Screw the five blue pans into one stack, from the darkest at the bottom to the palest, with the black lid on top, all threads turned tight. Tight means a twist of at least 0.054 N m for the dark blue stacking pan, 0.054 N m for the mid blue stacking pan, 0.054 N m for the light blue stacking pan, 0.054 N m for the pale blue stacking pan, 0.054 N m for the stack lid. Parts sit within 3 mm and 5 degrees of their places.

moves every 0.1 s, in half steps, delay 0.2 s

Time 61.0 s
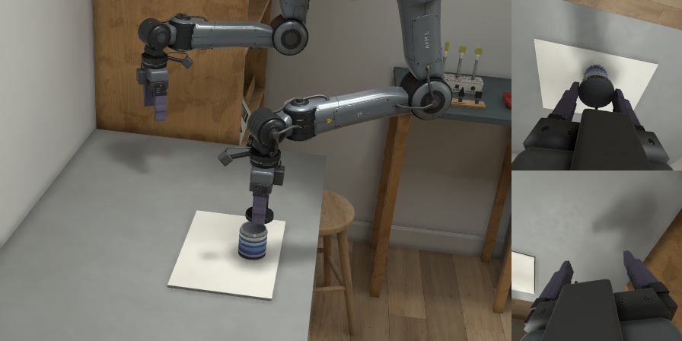C527 R446711733500600500462500592094e533656752 L517726630500600500488500401062e604653648

L494526499
L497520500
L500516500
L500512500
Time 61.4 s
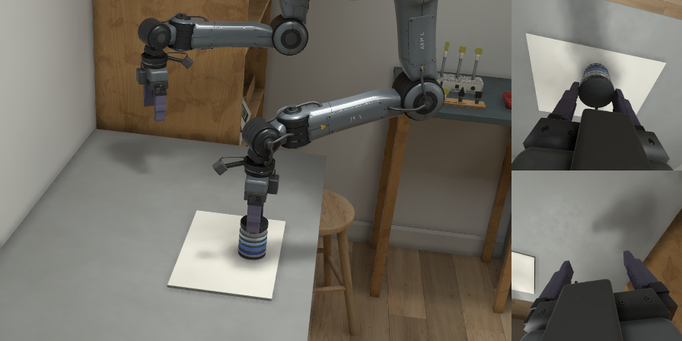C527 R446711733500600500462500592094e533656752 L515732630500600500488500401062e601653649

L500510500
hold
hold
hold
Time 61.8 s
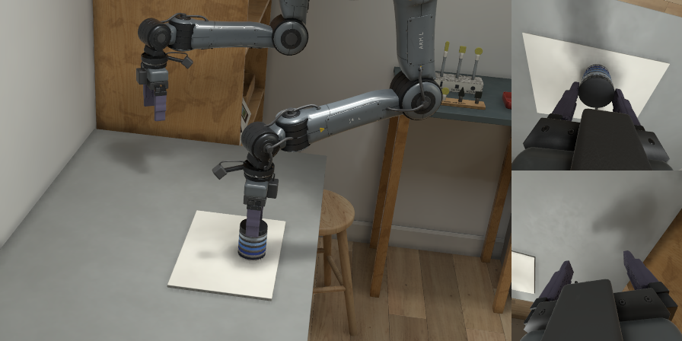C527 R446711733500600500462500592094e533656752 L515734630500600500488500401063e600654650

L502504499500512500500
L502506499500536500500
L502506499500560500500
L502506499500578500500
L501506502500588500500
